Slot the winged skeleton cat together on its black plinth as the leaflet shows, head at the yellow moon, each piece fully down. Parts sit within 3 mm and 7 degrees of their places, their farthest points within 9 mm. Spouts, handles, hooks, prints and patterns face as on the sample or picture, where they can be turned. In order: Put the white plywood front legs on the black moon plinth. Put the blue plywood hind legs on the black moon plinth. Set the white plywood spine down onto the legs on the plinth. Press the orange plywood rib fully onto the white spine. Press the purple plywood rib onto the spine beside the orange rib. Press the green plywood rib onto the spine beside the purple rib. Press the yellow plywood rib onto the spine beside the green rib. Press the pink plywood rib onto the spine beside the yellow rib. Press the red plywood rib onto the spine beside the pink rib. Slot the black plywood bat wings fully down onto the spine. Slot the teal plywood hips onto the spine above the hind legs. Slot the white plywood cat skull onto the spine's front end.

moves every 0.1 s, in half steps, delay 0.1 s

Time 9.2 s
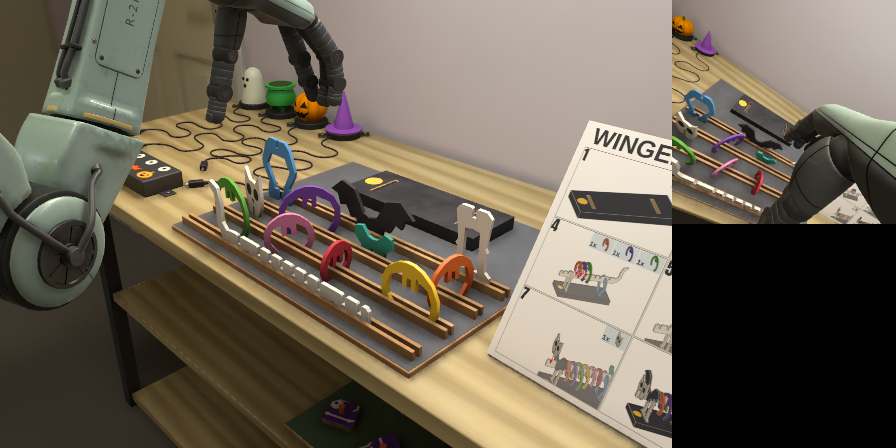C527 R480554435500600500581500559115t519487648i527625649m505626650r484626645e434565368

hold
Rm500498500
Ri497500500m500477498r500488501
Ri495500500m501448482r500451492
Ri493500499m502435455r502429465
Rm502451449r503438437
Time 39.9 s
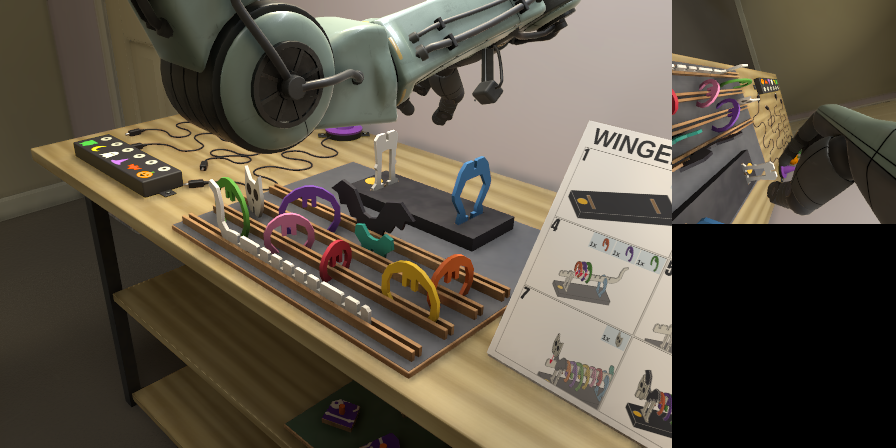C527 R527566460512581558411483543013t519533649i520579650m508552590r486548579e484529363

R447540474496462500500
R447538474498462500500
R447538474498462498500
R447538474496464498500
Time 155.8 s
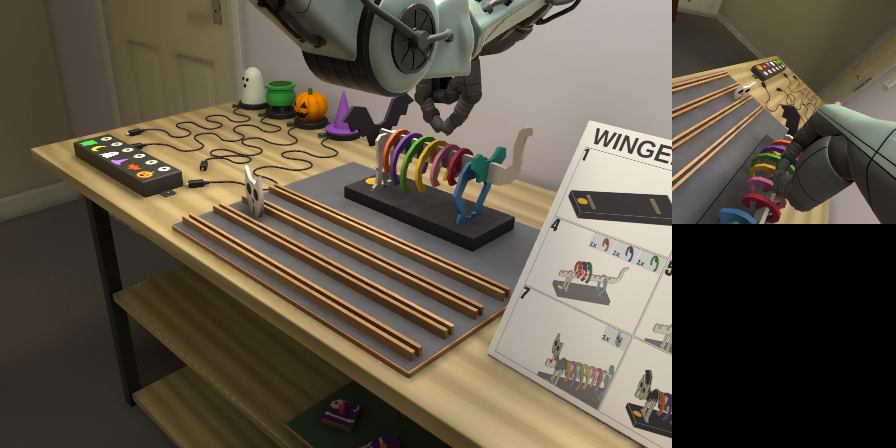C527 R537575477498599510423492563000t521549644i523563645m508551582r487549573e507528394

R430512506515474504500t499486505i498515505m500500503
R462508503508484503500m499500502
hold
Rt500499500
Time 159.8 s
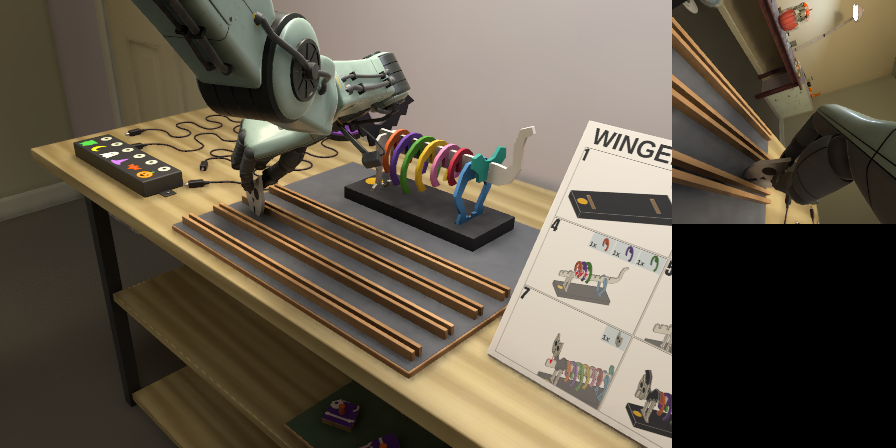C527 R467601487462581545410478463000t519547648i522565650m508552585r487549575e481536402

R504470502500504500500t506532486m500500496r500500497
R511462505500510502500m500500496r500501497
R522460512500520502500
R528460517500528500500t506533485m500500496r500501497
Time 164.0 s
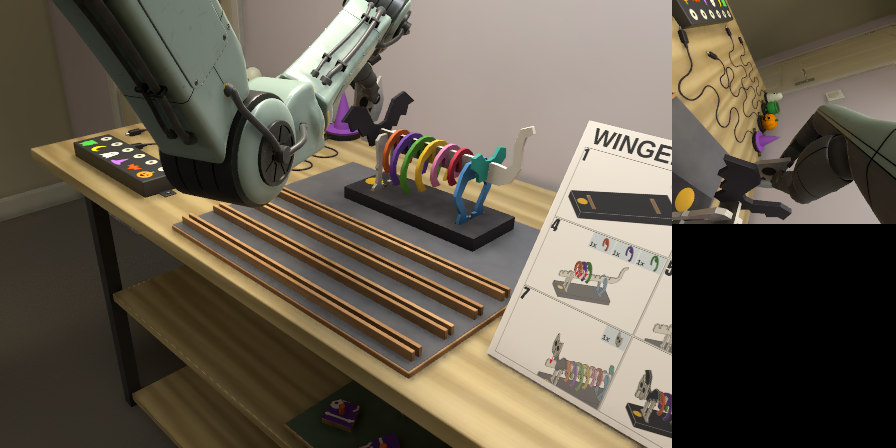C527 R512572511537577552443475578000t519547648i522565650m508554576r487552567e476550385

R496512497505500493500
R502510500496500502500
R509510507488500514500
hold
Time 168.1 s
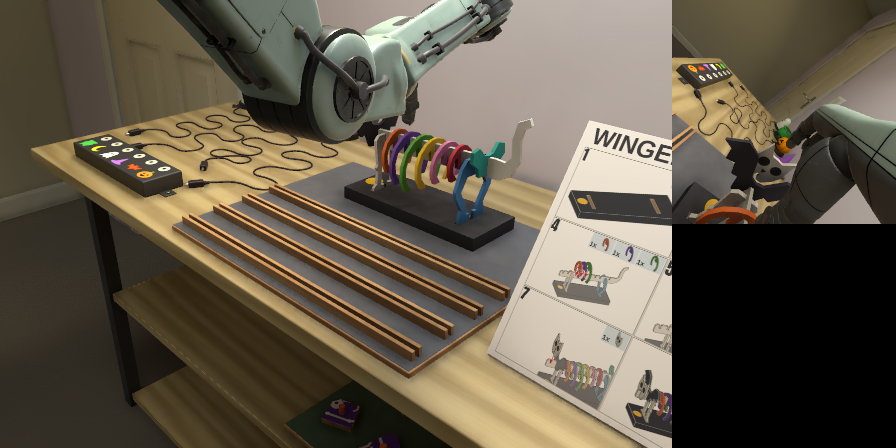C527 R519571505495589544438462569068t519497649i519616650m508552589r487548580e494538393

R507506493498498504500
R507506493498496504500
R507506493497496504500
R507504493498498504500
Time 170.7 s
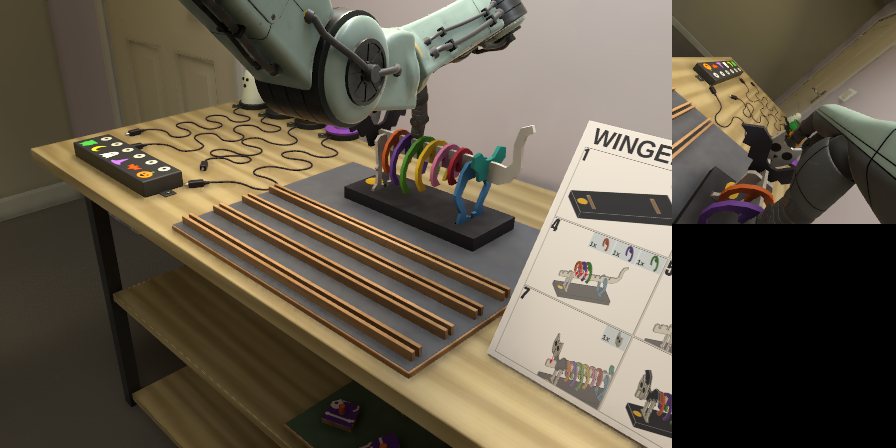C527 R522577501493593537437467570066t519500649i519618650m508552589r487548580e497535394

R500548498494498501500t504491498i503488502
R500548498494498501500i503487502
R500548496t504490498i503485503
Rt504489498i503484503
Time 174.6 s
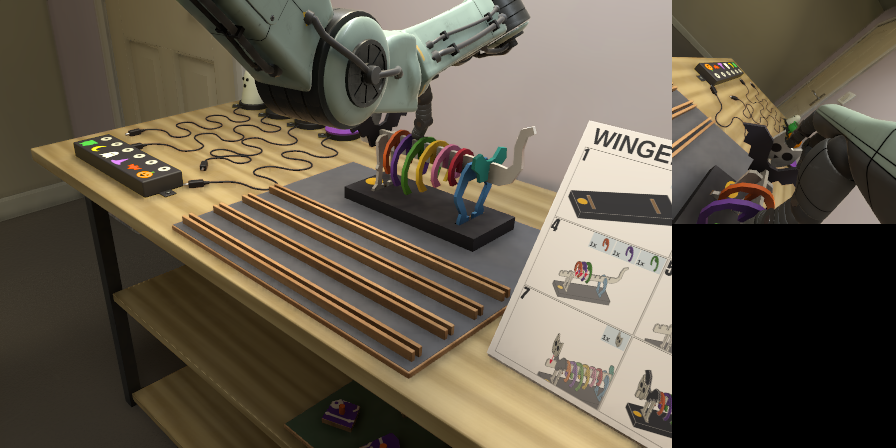C527 R523577500493592539436466569066t521499647i519616650m508552589r487548580e497535394

Rt501485497i505470502
R501566492t499486496
Rt497486496
Rt502486497
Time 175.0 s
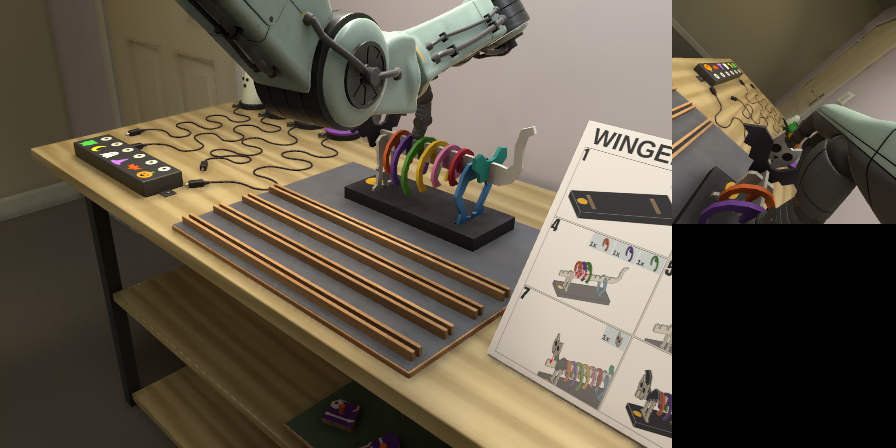C527 R522577500493592540436466569067t519498647i519616650m508552589r487548580e497535394

R503566492t501486497
Ri505469502
Rt503486497
R503560494t502494500i503481502
R503530496492500499500t501503502i501489501
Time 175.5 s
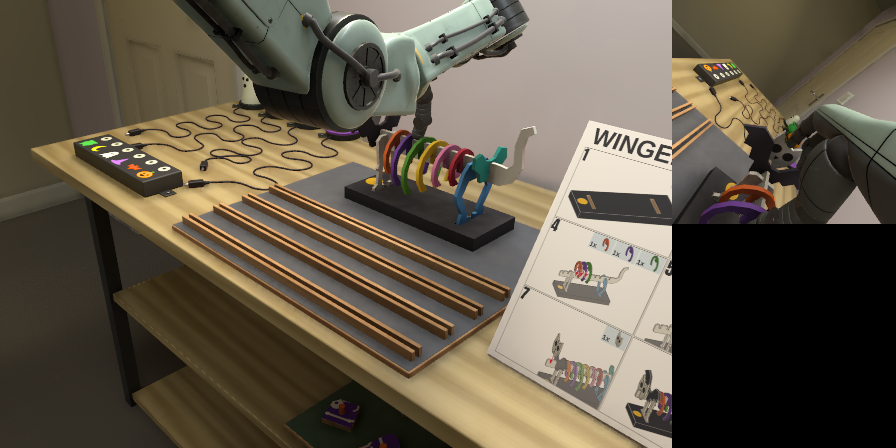C527 R522577500493591540436465569067t519498647i519616650m508552589r487548580e497535393

R502498500498500500500t501507502
R497484506500500496500t501511501i501486501
R491478511497502494500t500512500i500486500
R480474517495506491500t500510500i500489500
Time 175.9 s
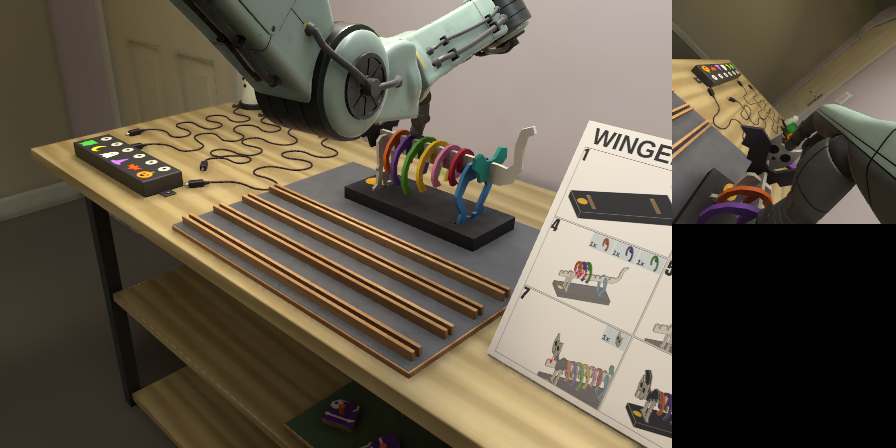C527 R522575501493591540437465569056t519504649i520608650m508552589r487548580e496537392

R473472525494510487500t501510500i500490500
R468482534494512483500t500510500i500490500
R468490536492512483500t500510500i500489500
R473494527494510487500t500509500i500489500
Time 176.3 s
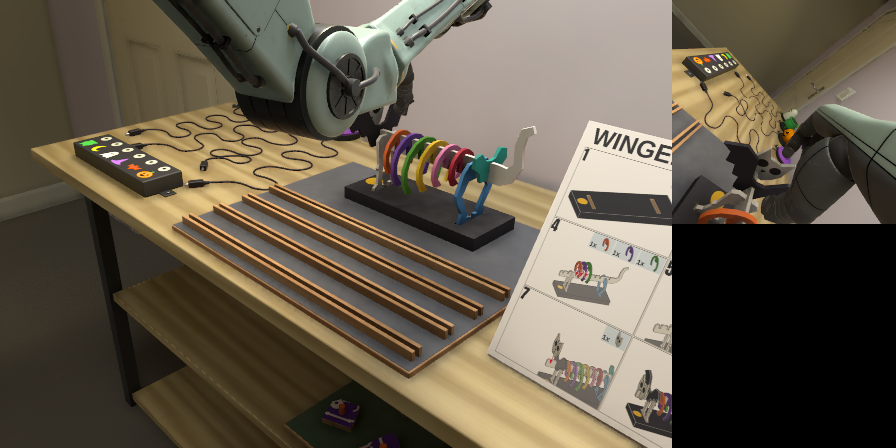C527 R517570506504593536439474574037t520517649i520594650m508552589r487548580e491538395

R482496518499506490500t500509500i501489500
Rt500510500i501489500
R498500502t500510500i501494500
Rt500502500i500499500
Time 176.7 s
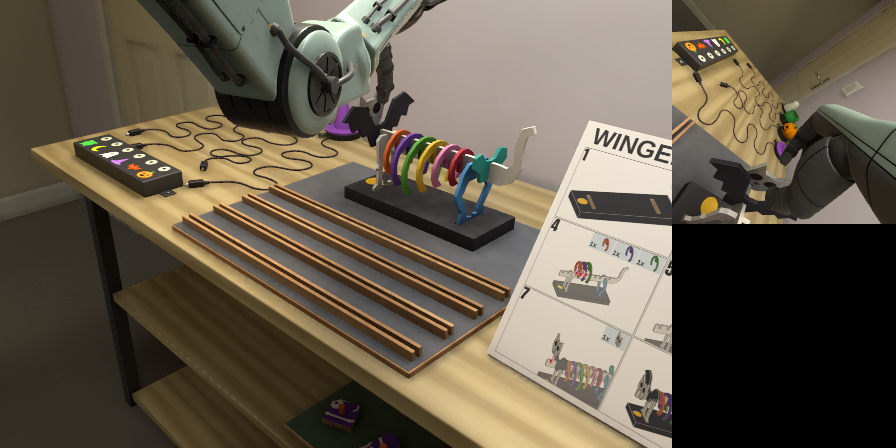C527 R514569510513593533441481578019t519528649i520580650m508552589r487548580e487538397

Rt500508498i501490498m500500499r500500499
Rt500501500i500498500m499500500r500501500
Rt500501500i500498500
Rt501511497i501491497m500500498r500500498
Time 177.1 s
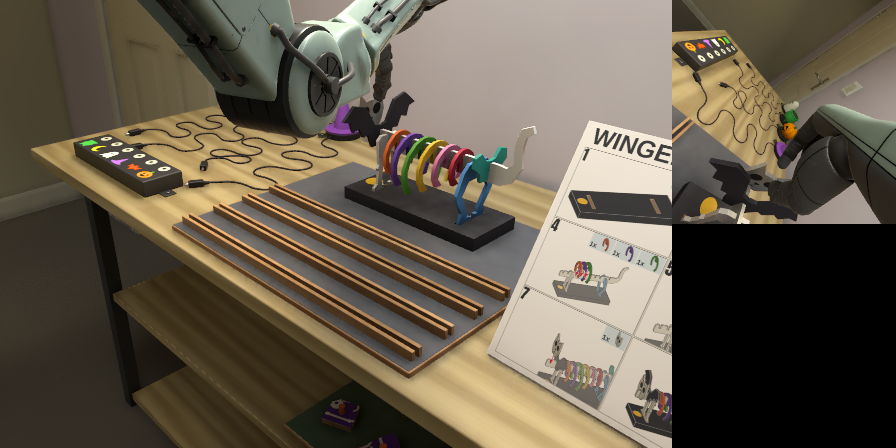C527 R514569510513593533441480578008t519536648i521573650m508552589r487549579e487538397

R500502498t500501500i500502500m500500501r500500501
R500502498498500500500
Ri499507502
Rt500498501
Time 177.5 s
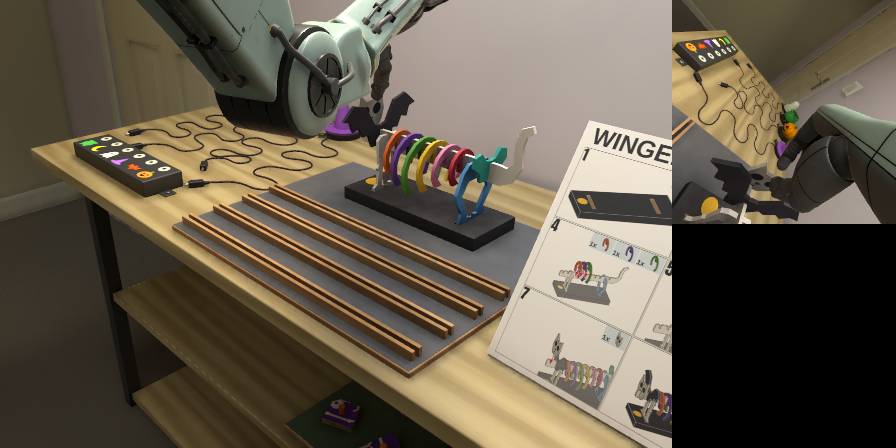C527 R514569510513594533441481578005t520539648i521573649m508552589r487549580e487538397

hold
R500504500
R500510500
R498516502502502500500
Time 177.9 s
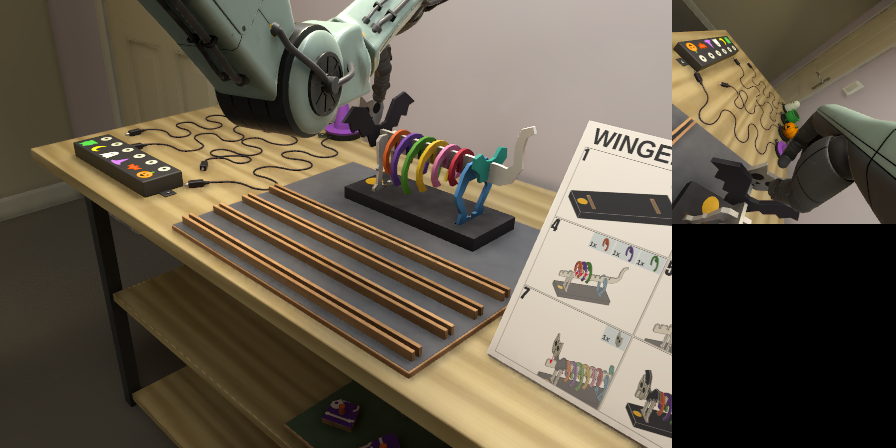C527 R514570510513594533441481578008t519536649i521575650m508553590r487549580e487538397

R498520502502502502500
R498522500
R500518500
R500512500
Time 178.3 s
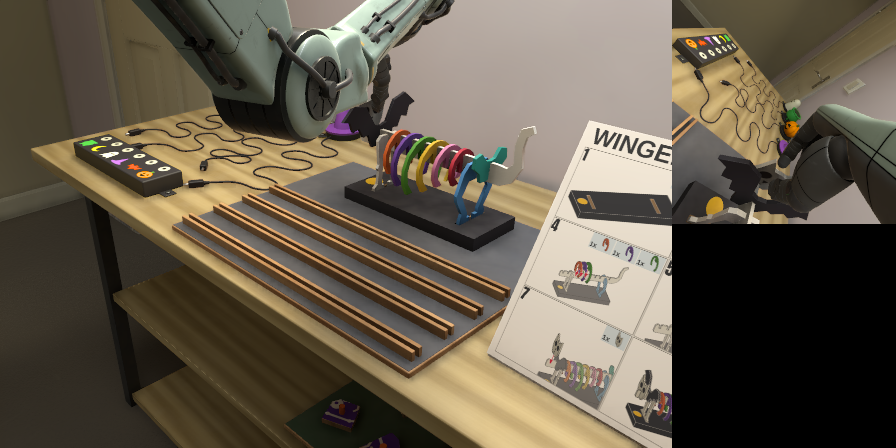C527 R513574510512593533442480579008t519537649i521575650m508553590r487549580e486539396

hold
hold
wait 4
R500498500
hold
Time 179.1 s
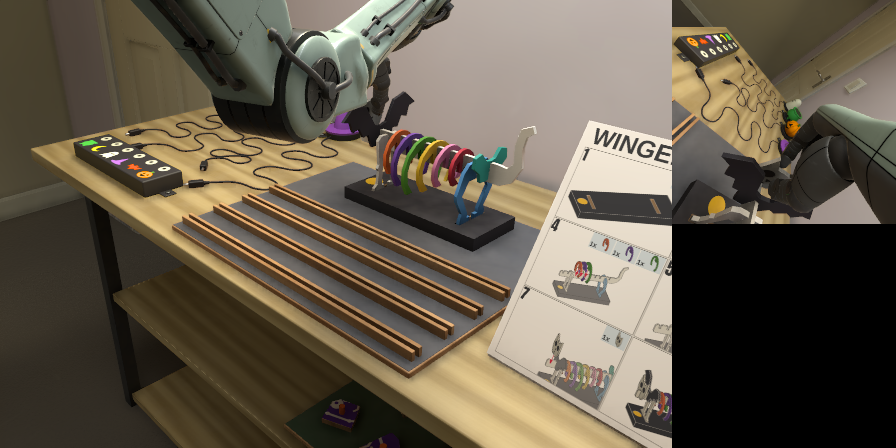C527 R513575510512593533442480579008t519537649i521575650m508553590r487549580e486539396

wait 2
Rt500504500i500497500
Rt500506500i500495500
hold
Rt500505500i501495500
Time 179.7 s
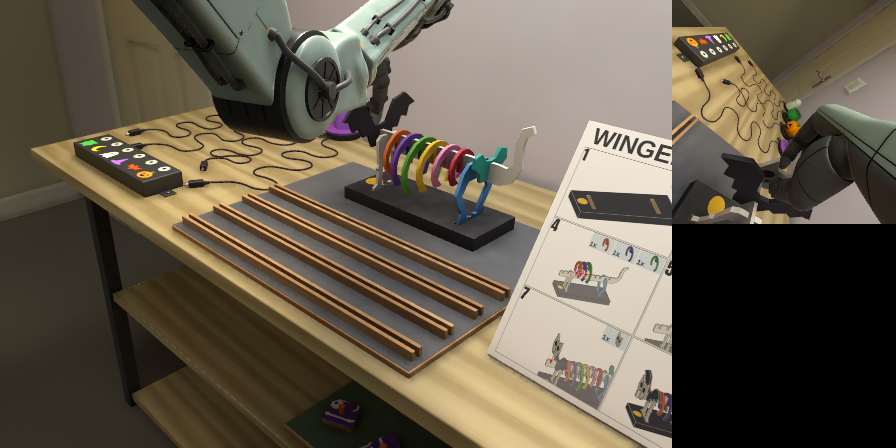C527 R513575510512593533442480579004t520539649i521573650m508553590r487549580e486539396

Rt500505500i501495500
Rt500505500i501495500
Rt500505500i500495500
Rt500501499i500498499
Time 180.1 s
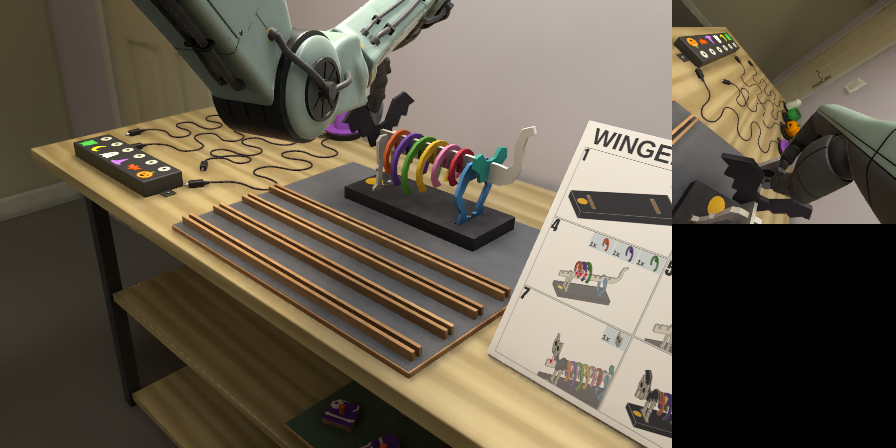C527 R513575510512593533442480579000t520545649i522568651m508553590r487549580e486539396

Rt501513495i502487495m500500498r500500498
Rt503525489i505475488m500499496r500500496
Rt504533485i506468484
Rm500500496r500500496
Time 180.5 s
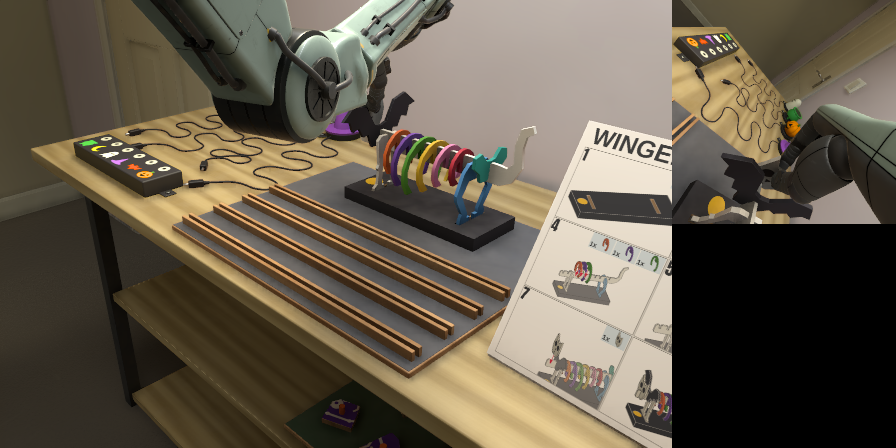C527 R513575510512593533442480579000t519547648i522566650m508552588r487549578e486539396

Rm501500496r500500497
Rr500500497
Rm500500496r500500497
hold
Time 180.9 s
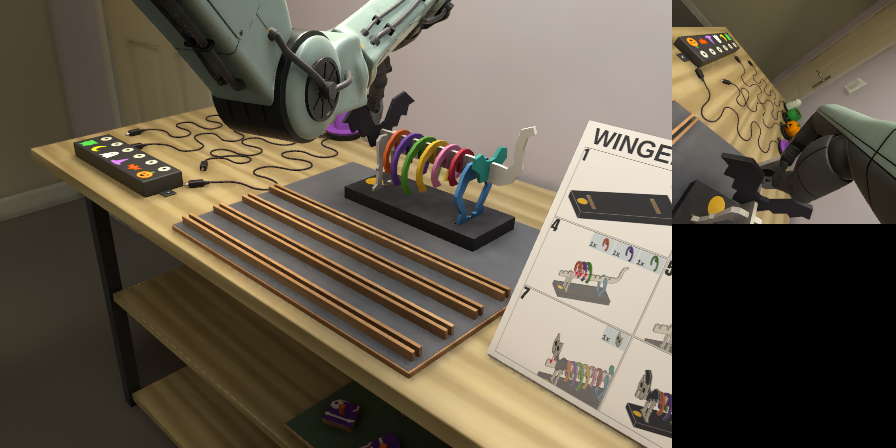C527 R513575510512593533442480579000t519548648i523566650m508552583r487549574e486539396

Rm500500496r500501497
R500500500498502500500
R498500502494504501500m500500496r500501497
R496498502492506499500
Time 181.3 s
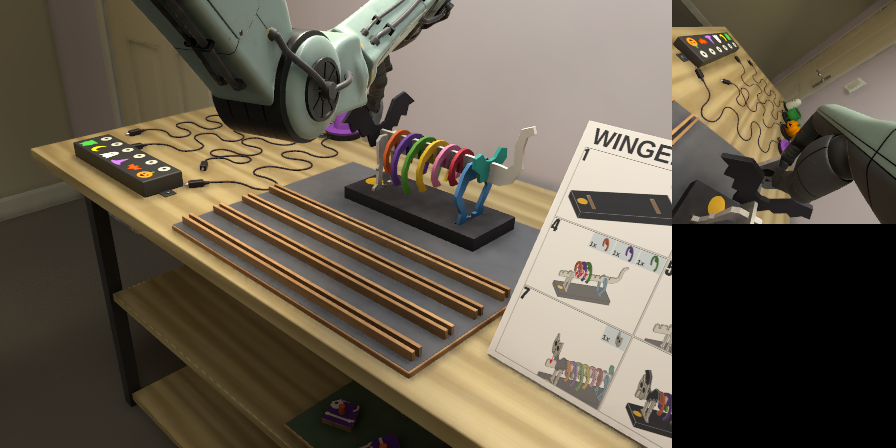C527 R513575510512594533442480579000t519548648i523566650m508552579r487550571e486539396

R496500502490508499500m500501498r500501498
R496502502492506499500
R498506502
Rm500501499r500501499
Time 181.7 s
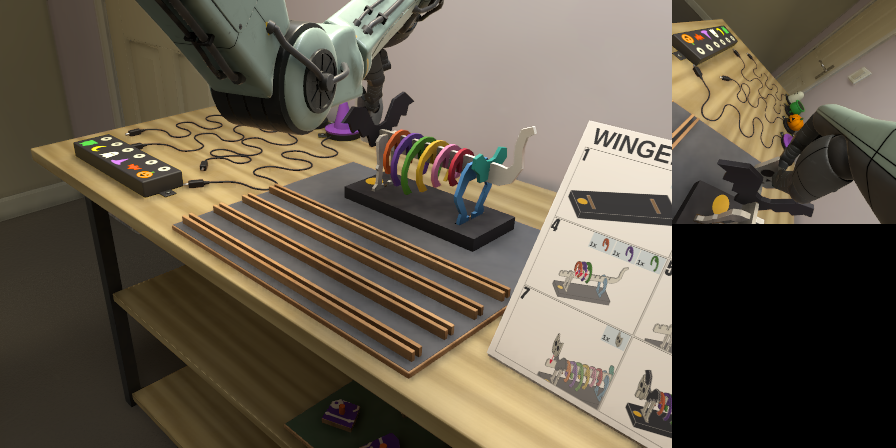C527 R513575511514595526446485583000t519548648i523566650m508553576r487551568e485538398

hold
hold
R502508504491500509500
R507508505484500516500
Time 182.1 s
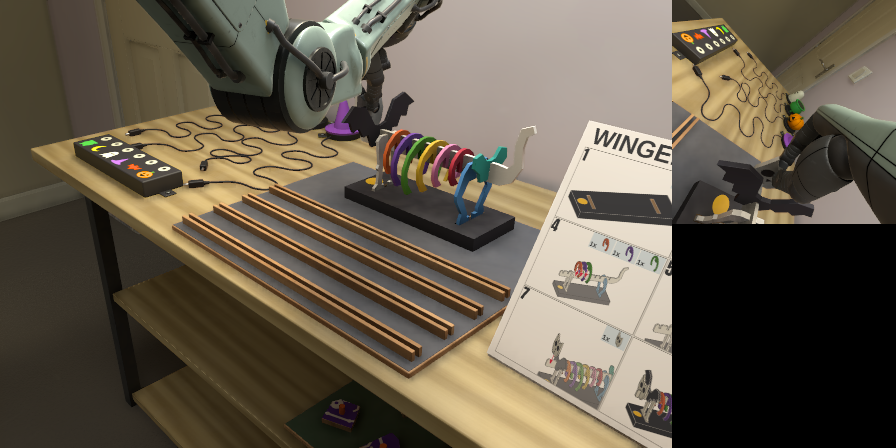C527 R513575511514595526446485583000t519548648i523566650m508554576r487552567e485538399

R507508505484500516500
R502508504489500509500t506530486
R495508495503500496500
R488508487516500484500
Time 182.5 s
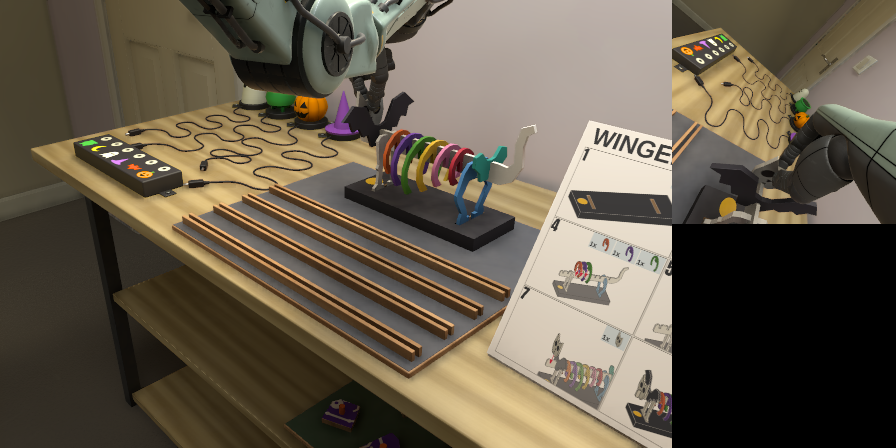C527 R514575512505598517447488584000t519548648i523566650m508554576r487552567e489530404

R488508487512500486500
hold
R505510505491498509500
R511508511482498518500
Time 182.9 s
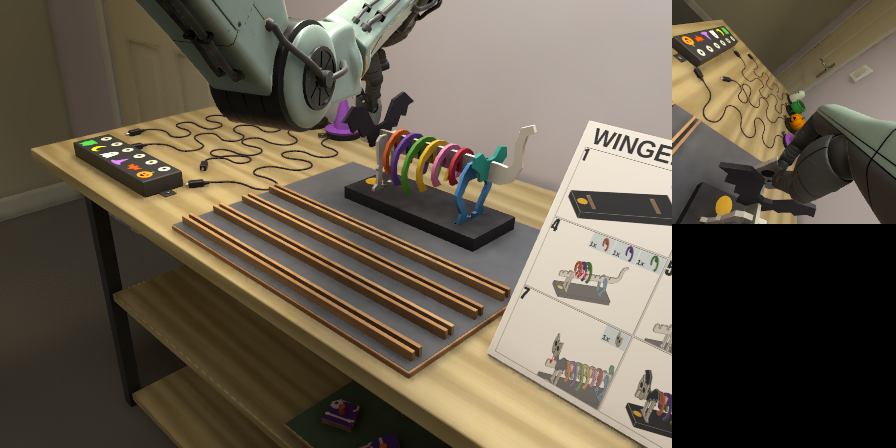C527 R512575510513596525446486583000t519548648i523566650m508554576r487552567e485537399

R504506503489500509500
R495508495503500496500
R491508491511500489500
R491508491509500491500
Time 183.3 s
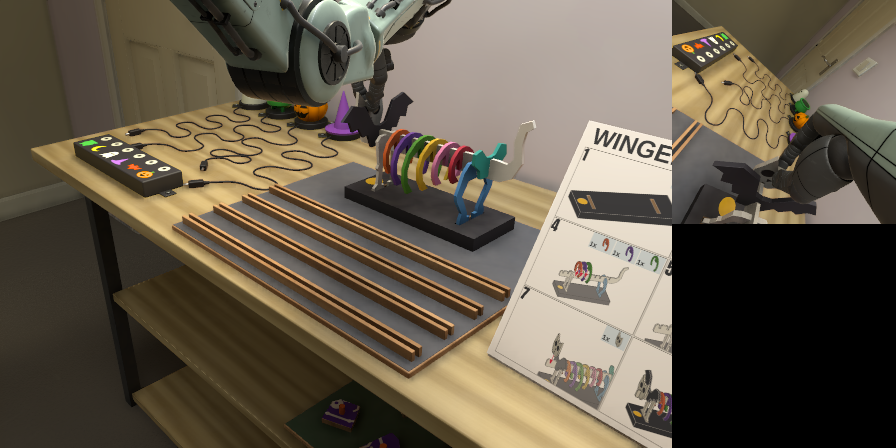C527 R513576511508598520447487584000t519548648i523566650m508554576r487552567e488533402

R498508496502500498500
R504508503493500505500
R504508503493500507500
hold
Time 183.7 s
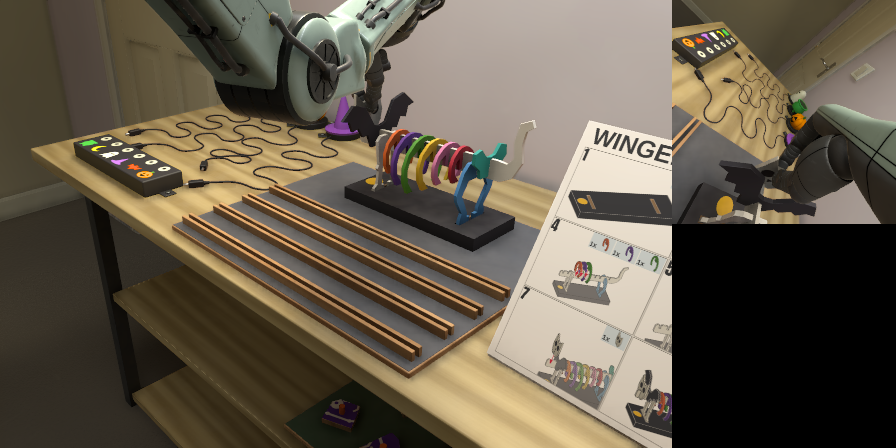C527 R513575511511597523446487583000t519548648i523566650m508554576r487552567e487535401

hold
R500508498499496506500t505523490i504476489
R502508498501494510500t502508497i501492497
R502506498503494508500t500499500i501500500
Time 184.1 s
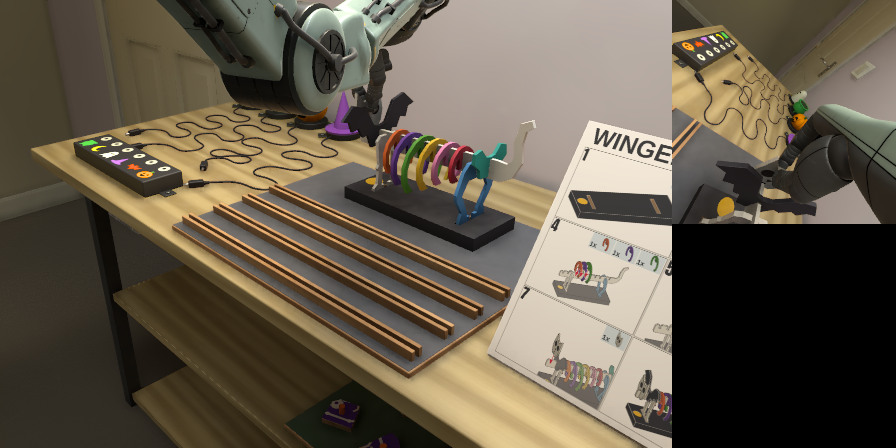C527 R513576511508597522446486583000t519548648i522566650m508554576r487552567e488534402

R502500496507494505500i500501500
R500488498509494505500i500501500
R500474498509494505500t501500500
R500468498508496503500t501498500i500502500
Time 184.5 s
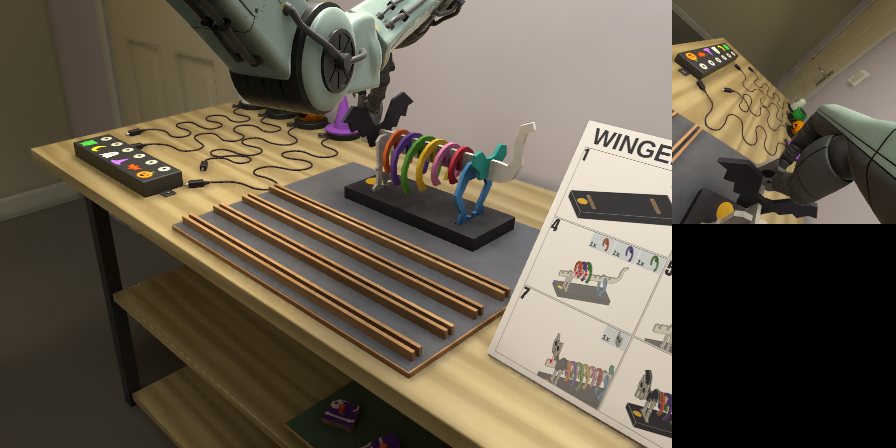C527 R513575511502596526443479580000t519545648i522568650m508554576r487552567e490534401

R502472498506496503500t501493500i500507500m500499503r500499503
R502486498504496502500t500488500i498511500m500499505r500499506
R506496497502498502500t500487500i498512500m500499510r500499506
R505502495502498502500t500488500i498512500r500499507
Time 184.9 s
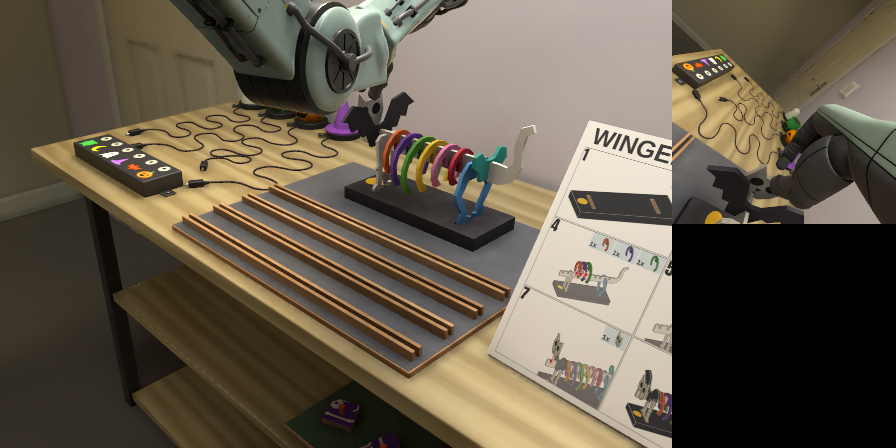C527 R513569511500595531441474577005t520540648i522574650m508553578r487551570e491534400

R507502493502498502500t500488500i498511500m500500504r500499506
R507502491502498502500t500488500i499511500m500500503r500498505
R507502491502498502500t500488501i499511500m500500503r500499503
R507502493502498502500t500488501i500512500
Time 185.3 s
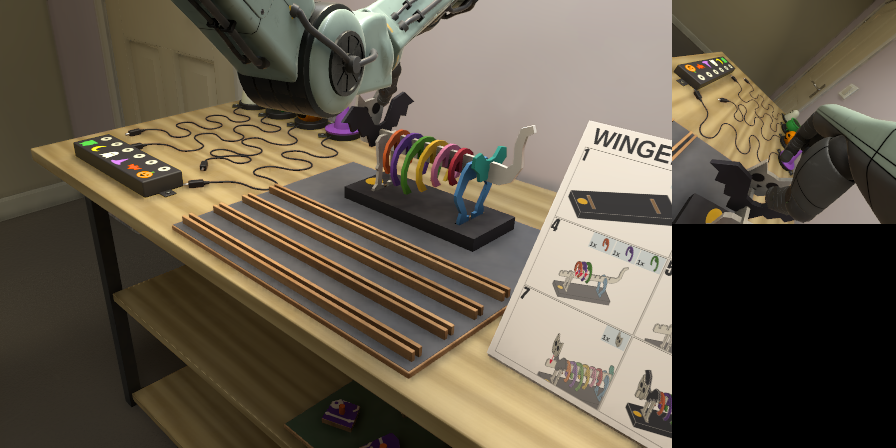C527 R514569509498594533440472575029t519523648i519590650m508552586r487549579e492534399

R507502493502498502500t500489500i500512500m500500503
R507502493t500489500i500512500
R507502491502498502500t500488500i500511500
R507502491t500488500i500511500
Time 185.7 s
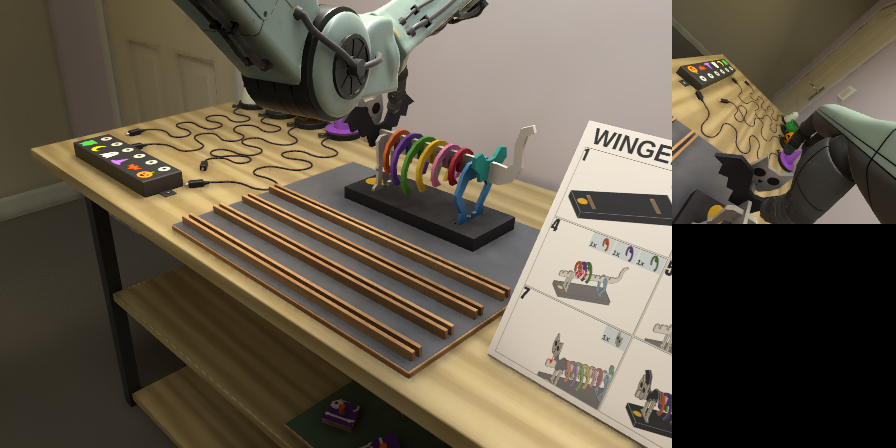C527 R516570508496594534440471574048t519511649i519603650m508552590r487549579e493534398

R507502493502498502500t500490500i500508500
R507502493502498502500
R507502493502498502500
R507504493502498502500
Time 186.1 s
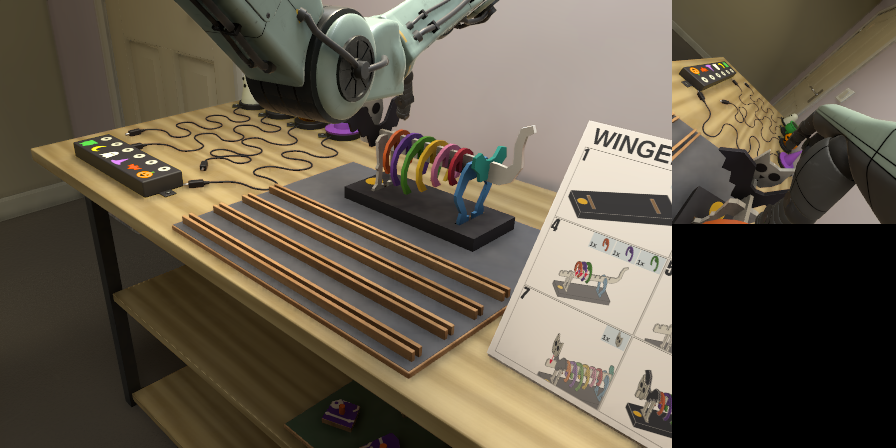C527 R517570506495593536439469573066t519498649i519614650m508552590r487549579e494535397

R507506493502498502500
R507506491
R507506491500498502500
R507504493502498504500
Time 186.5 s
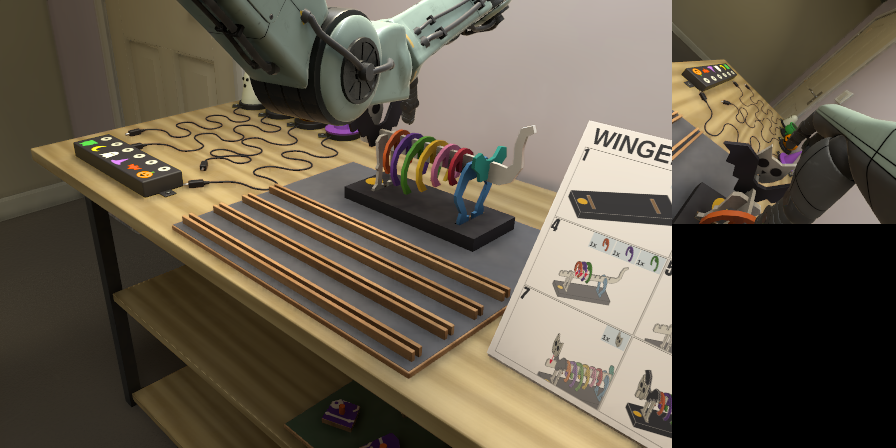C527 R519571505493593537438467571067t519497649i519615650m508552590r487549579e495535396

R509504493
R509506493502498502500
R507506493502498502500
R507504493502498502500
